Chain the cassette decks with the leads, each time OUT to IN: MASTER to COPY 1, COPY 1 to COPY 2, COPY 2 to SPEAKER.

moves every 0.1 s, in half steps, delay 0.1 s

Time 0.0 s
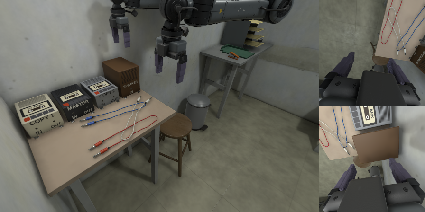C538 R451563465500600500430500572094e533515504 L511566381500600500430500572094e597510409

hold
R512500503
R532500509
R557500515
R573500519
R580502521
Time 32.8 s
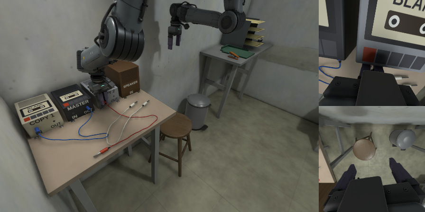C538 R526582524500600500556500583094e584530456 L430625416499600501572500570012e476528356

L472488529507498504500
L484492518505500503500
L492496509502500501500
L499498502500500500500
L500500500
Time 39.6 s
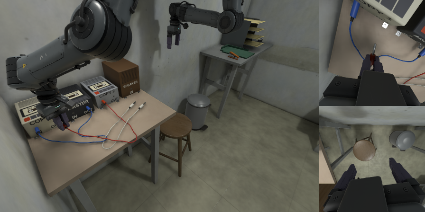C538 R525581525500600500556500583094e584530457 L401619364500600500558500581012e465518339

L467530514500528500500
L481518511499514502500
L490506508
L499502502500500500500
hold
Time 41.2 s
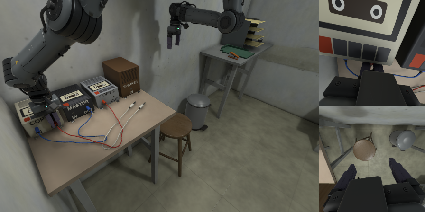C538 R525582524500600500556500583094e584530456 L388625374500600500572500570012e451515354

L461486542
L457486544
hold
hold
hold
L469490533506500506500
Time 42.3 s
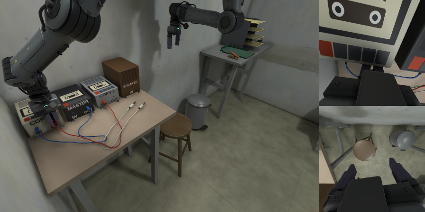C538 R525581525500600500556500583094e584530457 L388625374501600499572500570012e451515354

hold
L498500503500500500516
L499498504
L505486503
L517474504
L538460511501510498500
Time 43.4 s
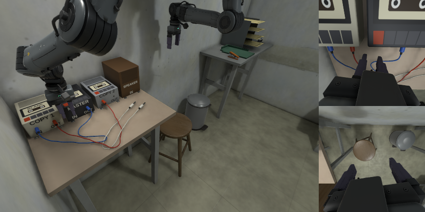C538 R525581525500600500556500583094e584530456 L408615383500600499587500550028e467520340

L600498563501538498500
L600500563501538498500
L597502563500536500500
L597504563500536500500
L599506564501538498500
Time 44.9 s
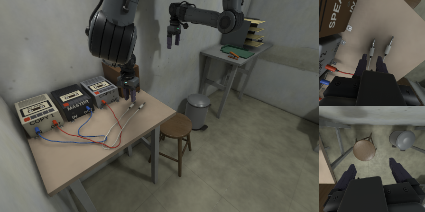C538 R525581525500600500556500583094e584530456 L464621419500600500592500460028e475524344

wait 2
L500510500
L500522500
L500530500
L500536500
L500538500
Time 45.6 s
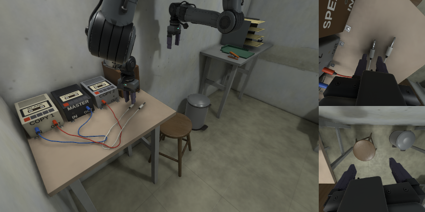C538 R525581525500600500556500583094e584530456 L464626419500600500592500460028e474525346

L501536503
L502526501
L500514500500500500472
hold
hold
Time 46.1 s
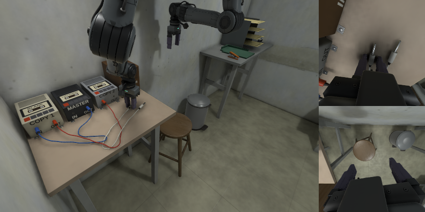C538 R525581525500600500556500583094e584530456 L464633419500600500592500460026e473526349

L500502500
hold
hold
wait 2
L502486497
L503470495501496498500
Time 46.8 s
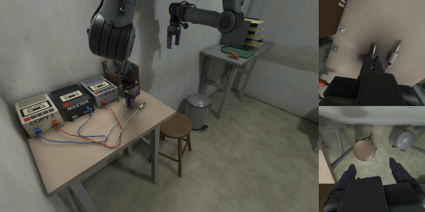C538 R525581525500600500556500583094e584530456 L464633419500600500592500460012e473525348

L504452491501484498500
L504440486500470500500
L496442483499454502500
L485452483498442499500
L474468485498438499500
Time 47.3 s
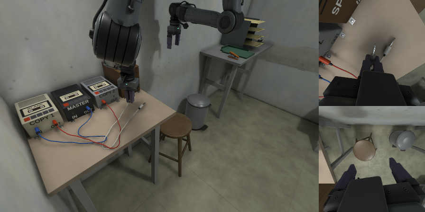C538 R525581525500600500556500583094e584530456 L463617415500600500600500494012e482525340

L464484489500438500500
L460498495500438500500
L458508502497438501500
L465524513499440502500
L474536521500444500500
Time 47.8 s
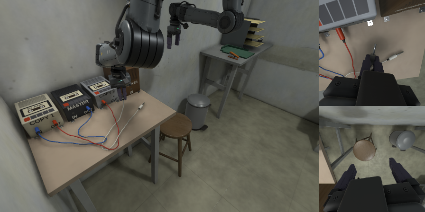C538 R525581525500600500556500583094e584530456 L454617414501600500589500546012e491528346

L479538525500456500500
L483532527499472502500
L487518520501488503500
L492506512502498501500
hold
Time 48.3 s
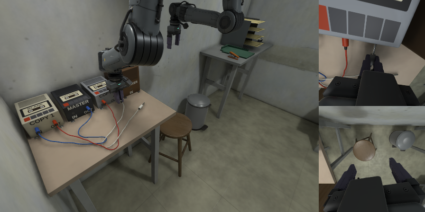C538 R525581525500600500556500583094e584530457 L449625420500600500572500570012e489530353

hold
L500498500500500500500
hold
L500500500
hold
L499500502
L499500502
hold
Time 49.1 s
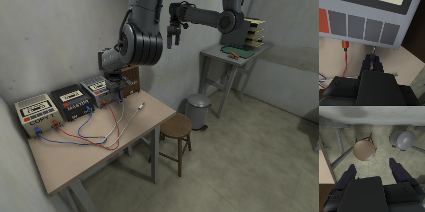C538 R525581525500600500556500583094e584530456 L449625421500600500572500570012e489530353

hold
L496500507
L490498512
L482498520
L478498524502498501500
L469494533505498503500
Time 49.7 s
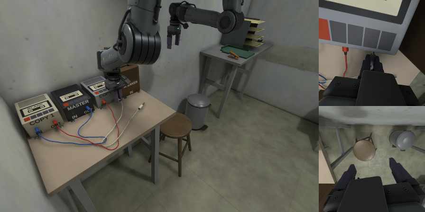C538 R525581525500600500556500583094e584530456 L446625423500600500571500570012e487531357

L464490536505500503500
L462488540507500504500
L460486543508498505500
L465486539
L461486542
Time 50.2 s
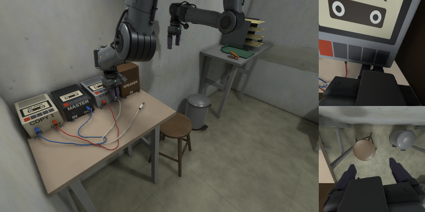C538 R526582524500600500556500583094e584530456 L442625427501600500571500570012e484531362

hold
hold
L473490530507498504500
L484494518503498502500
L492496509502500501500
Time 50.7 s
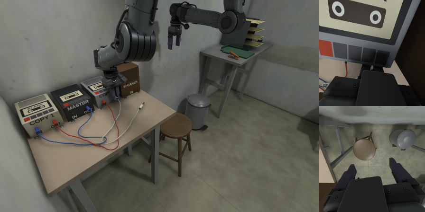C538 R526582524500600500556500583094e584530456 L442625427501600499571500570012e484531362

L499500502500500500500
L502500501
hold
hold
L499500502500500500516
L498498503
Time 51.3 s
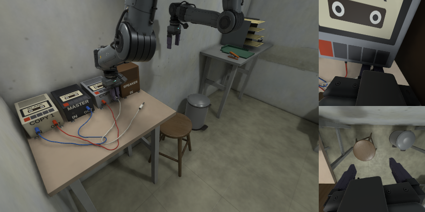C538 R525581525500600500556500583094e584530457 L442625427501600499571500570012e485531361

L503486499
L512472493500502500500
L530458484505516503500
L547460478508530505500
L559470479511542509500
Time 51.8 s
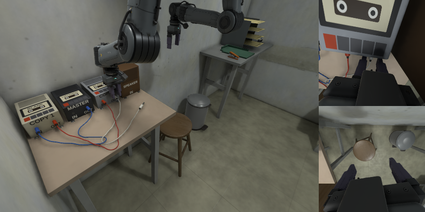C538 R525581525500600500556500583094e584530456 L448617425499600503579499561028e490530353

L562482481515552510500
L570490481519558508500
L573498483520558506500
L572506485519558503500
L569510485521556501500
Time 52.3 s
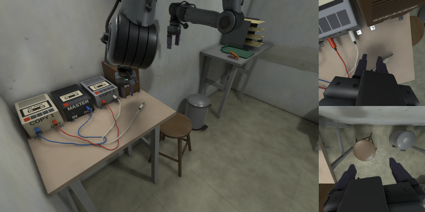C538 R525581525500600500556500583094e584530456 L465614420497598519598500518028e485521331

L560516489521556501500
L546522492518552498500
L525518497514540497500
L509512501508526498500
L503506499504512498500
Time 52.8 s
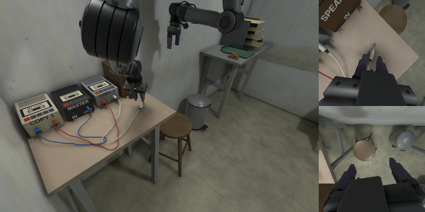C538 R525581525500600500556500583094e584530456 L478619418510594533595500470028e479517327

hold
L498500499500500500500
hold
L499502502
L500510500
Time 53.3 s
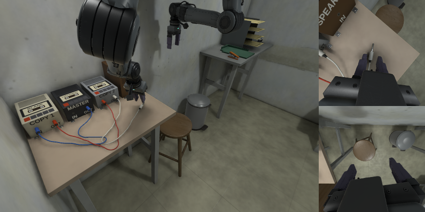C538 R525581525500600500556500583094e584530456 L478620418511593534595500469028e479517327

L500520500
L500530500
L500536500
L500538500
L498536499
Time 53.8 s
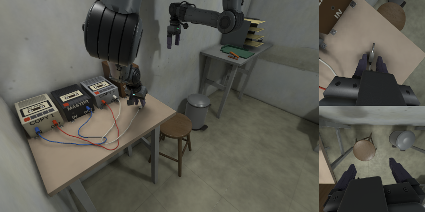C538 R525581525500600500556500583094e584530457 L478628418511593534595500469028e480520331

L500526500
L500516500500500500472
hold
hold
hold
hold
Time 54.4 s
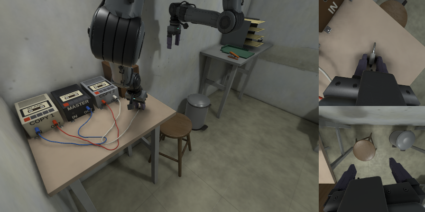C538 R525581525500600500556500583094e584530456 L478632418511593534595500469028e481521333

hold
hold
hold
hold
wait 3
L504486498
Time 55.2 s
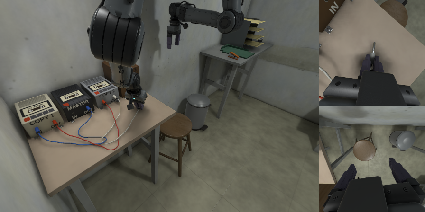C538 R525581525500600500556500583094e584530456 L477632418511593534595500469012e481521333

L507470497500498500500
L507452497500486500500
L507440500500472500500
L504442512500458500500
L498450525500448500500
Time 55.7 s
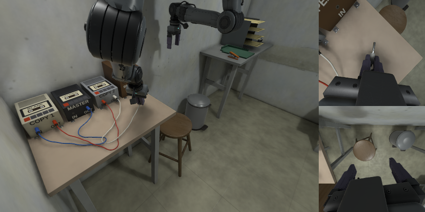C538 R525581525500600500556500583094e584530456 L479620418506593535599500483012e485517325

L488466540500444500500
L481484547500442500500
L477498554500444500500
L478510555499444502500
L481524552499444502500
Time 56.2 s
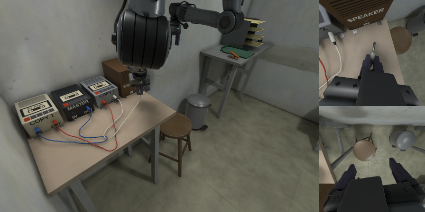C538 R525581525500600500556500583094e584530457 L474615431486594532591499542012e497524334

L486536548500446500500
L487538539500458500500
L487530532501474503500
L488518518499488502500
L492506509500496500500
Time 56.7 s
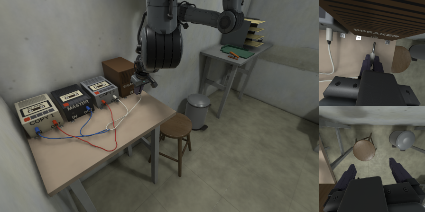C538 R525581525500600500556500583094e584530457 L471623441475593526572500569012e502530350

hold
L499500502
hold
hold
L495500504
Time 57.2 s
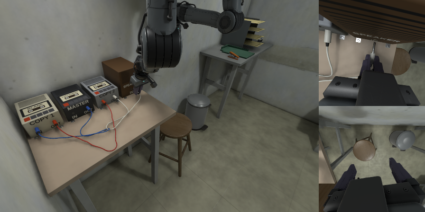C538 R525581525500600500556500583094e584530456 L470624442475594525572500570012e502530350

L489498510
L481498519
L476496525502500501500
L472494529503500502500
L465490535507498504500
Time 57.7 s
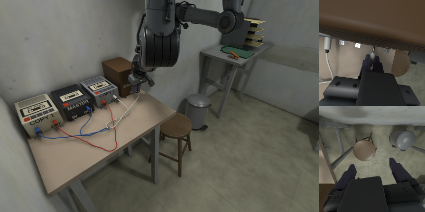C538 R525581525500600500556500583094e584530456 L466623445475593526572500570012e500531355

L461488539507498507500
L457486541
L461486539
L457486541510498507500
hold
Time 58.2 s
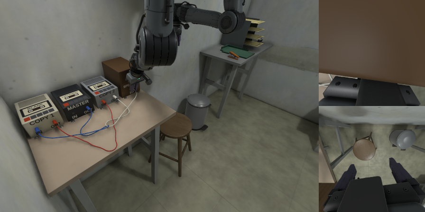C538 R526582524500600500556500583094e584530456 L463623448475594525572500570012e499532358

hold
L469488530508498505500
L481492519505500503500
L492496509503500502500
L499500502502500501500
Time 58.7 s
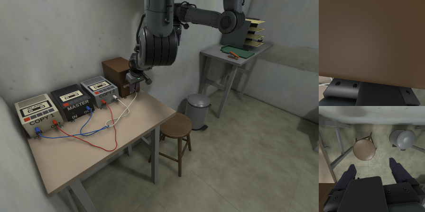C538 R525581525500600500556500583094e584530457 L463623448476594525572500570012e500532357

L500500500500500500500e493498496
hold
L500500500
hold
hold
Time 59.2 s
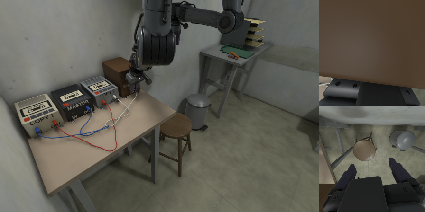C538 R525581525500600500556500583094e584530457 L463623448476594525572500570012e499532357

hold
L501500498
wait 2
L500500500500500500516
L500496500
L502484497
L507468493
L516448482
L525444473
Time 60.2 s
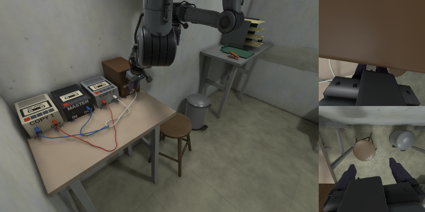C538 R525581525500600500556500583094e584530456 L465617446476594525572499570028e500531352

L533446467493500496500
L538452460488500490540
L542458458484500485540
L547462454481500481540
L548468452480500480538
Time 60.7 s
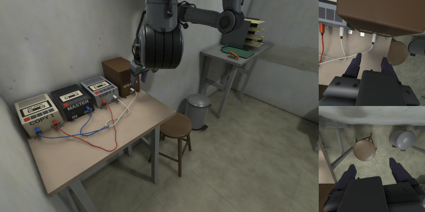C538 R525581525500600500556500583094e584530456 L476603435487598514572500570071e504528342

L544474455480500480500
L532480466482500484500
L522488476486500489500
L512494489
hold
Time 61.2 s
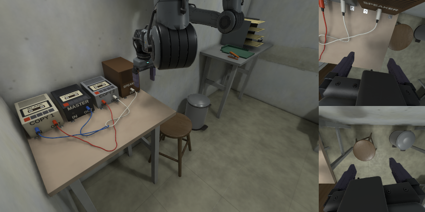C538 R525581525500600500556500583094e584530456 L484599426500600500572500570094e509527341

hold
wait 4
L499502502
hold
hold
hold
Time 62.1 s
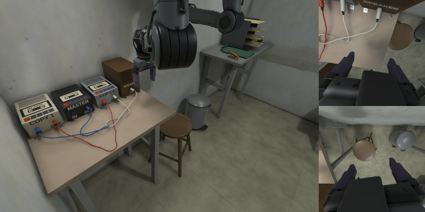C538 R525581525500600500556500583094e584530456 L484599427500600500572500570094e509527341

hold
hold
hold
hold
hold
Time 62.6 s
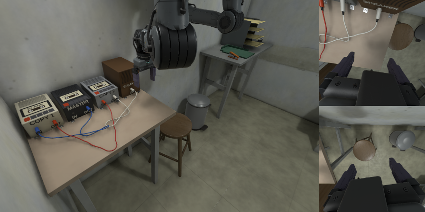C538 R525581525500600500556500583094e584530456 L484599427500600500572500570094e509527341

hold
hold
hold
hold
hold
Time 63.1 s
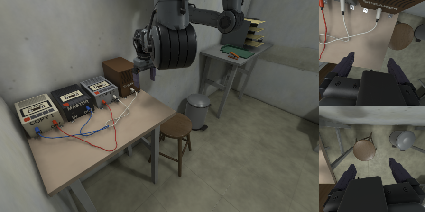C538 R525581525500600500556500583094e584530456 L484599427500600500572500570094e509527341

done
